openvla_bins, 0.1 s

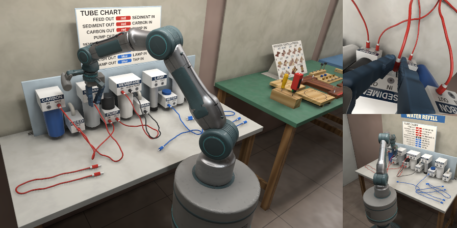R -380 -52 1259, -12 82 56, -82 24 -53, 12. Base. Camera 796, 6 -87 -49

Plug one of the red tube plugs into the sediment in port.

126 126 131 128 128 128 6 128 128 128
